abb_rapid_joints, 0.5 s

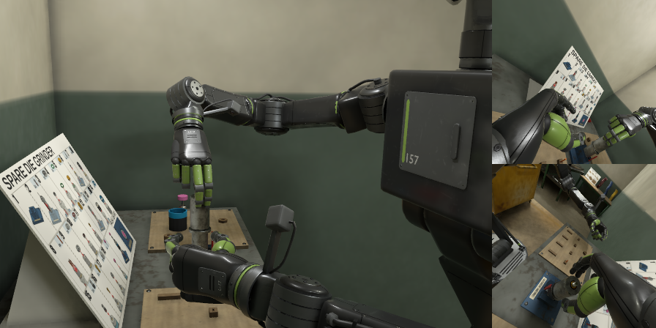R joints 66 65 -56 100 111 -81 -51, 434 -267 157, -2 -1 -100, 12 99 -1, 50, tips 15 14 124, 24 79 126, 7 79 125, -10 40 66, -21 39 59. L joints 38 34 -52 97 123 -19 17, 498 -26 163, -18 -98 0, -98 18 0, 25, tips 15 -19 124, 15 -74 125, 7 -43 74, -10 -40 66, -21 -39 59. Torso joints 442. Base. Camera 651 616 415, -33 -92 -20, -94 33 2
T_ROB_R: MoveAbsJ [66.2,64.7,-56.3,99.5,110.7,-80.9,-51.1], vmax, fine, tool0;
T_ROB_R: g_MoveTo 50.1;
T_ROB_R: Set_thumb [15.2,13.9,124.4];
T_ROB_R: Set_index [23.8,78.9,125.7];
T_ROB_R: Set_middle [6.6,79.1,125.3];
T_ROB_R: Set_ring [-10.1,40.4,66.1];
T_ROB_R: Set_little [-21.2,39.4,59.2];
T_ROB_L: MoveAbsJ [37.5,34.4,-52.2,96.8,123.3,-18.5,17.1], vmax, fine, tool0;
T_ROB_L: g_MoveTo 24.6;
T_ROB_L: Set_thumb [15.0,-19.2,124.3];
T_ROB_L: Set_index [14.8,-74.4,125.4];
T_ROB_L: Set_middle [6.6,-43.2,73.9];
T_ROB_L: Set_ring [-9.9,-39.9,65.9];
T_ROB_L: Set_little [-21.2,-39.4,59.1];
Set_torso [442.2];
Set_base [0.0,0.0,0.0];

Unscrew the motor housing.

T_ROB_R: MoveAbsJ [65.7,74.9,-59.9,122.6,76.8,-64.3,19.4], vmax, fine, tool0;
T_ROB_R: g_MoveTo 50.3;
T_ROB_R: Set_thumb [15.4,13.5,124.4];
T_ROB_R: Set_index [23.8,79.1,125.7];
T_ROB_R: Set_middle [6.6,79.0,125.3];
T_ROB_R: Set_ring [-10.2,40.3,65.8];
T_ROB_R: Set_little [-20.8,39.3,59.7];
T_ROB_L: MoveAbsJ [37.4,34.2,-52.1,96.5,123.4,-18.7,16.8], vmax, fine, tool0;
T_ROB_L: g_MoveTo 24.4;
T_ROB_L: Set_thumb [14.9,-18.5,124.3];
T_ROB_L: Set_index [14.9,-75.0,125.6];
T_ROB_L: Set_middle [6.6,-43.2,74.0];
T_ROB_L: Set_ring [-9.9,-39.8,65.9];
T_ROB_L: Set_little [-20.9,-39.5,59.1];
Set_torso [443.2];
Set_base [-0.1,0.0,0.0];
